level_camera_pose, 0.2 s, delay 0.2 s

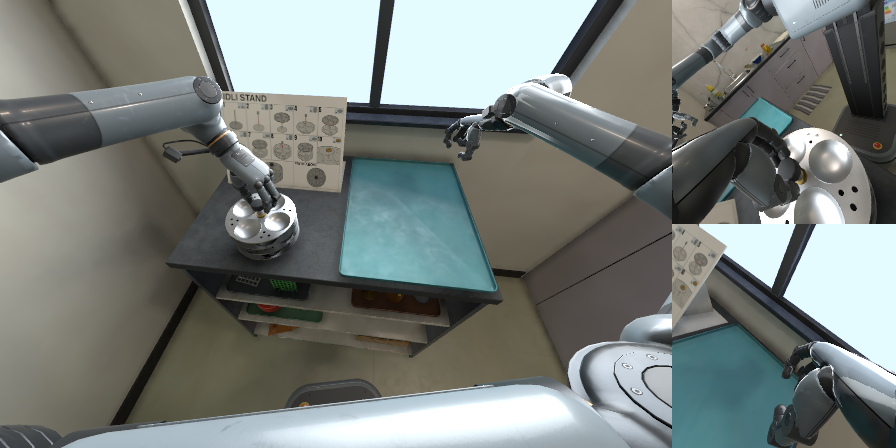R 347 368 582, -17 99 -2, -15 0 99, 22, tips 17 20 107, 26 73 109, 6 43 74, -13 40 67. L -192 394 399, -1 100 1, -92 -2 39, 33, tips 17 -23 124, 26 -74 125, 6 -69 124, -14 -42 57. Base. Head -5 50. Camera 546, 0 77 64, 100 0 0
R587592395483599498485500599022t500500500i500500500m500500500r500500500 L452598350499600501408498539033t500500500i500500500m500500500r500500500 B500500500 E500500

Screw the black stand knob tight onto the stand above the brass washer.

L453598349499600501408499460043t500506500i500498500m500494500r500502509
